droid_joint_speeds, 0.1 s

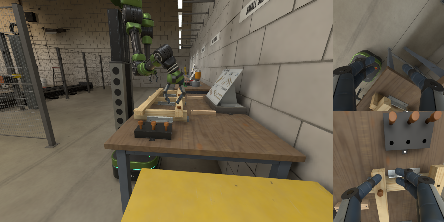R joints 55 15 93 30 -87 127, 407 -603 148, -7 0 -100, -100 -4 7, 30, tips 0 -24 146, 12 23 147, -12 23 146. L joints 102 -1 112 38 -95 117, 68 612 148, 0 0 -100, 87 50 0, 60, tips 0 39 146, 12 -38 146, -12 -38 147. Torso joints 719. Base. Camera 440 -1326 306, -9 95 -29, 99 10 1

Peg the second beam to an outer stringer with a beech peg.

[0.28, 0.49, -0.89, -0.08, 0.40, -0.10, 0.76, 0.000, 0.000, 0.000, 0.000, 0.000, 0.000, 0.000, 0.000, 0.000, 0.00, 0.00, 0.00, 0.00, 0.00, 0.00, 0.52, 0.000, 0.000, 0.000, 0.000, 0.000, 0.000, 0.000, 0.000, 0.000, 0.000, 0.000, 0.000, 0.00]
